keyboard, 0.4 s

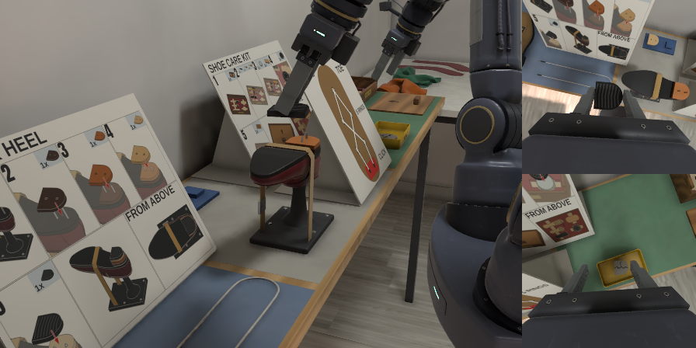R 323 285 1541, -35 90 27, 60 0 80, 78. L 39 182 786, -43 90 11, 26 1 97, 52. Camera 479, 0 35 94, 100 0 0

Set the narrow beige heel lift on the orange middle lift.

R> a38 r76 s40 q1 L> x10
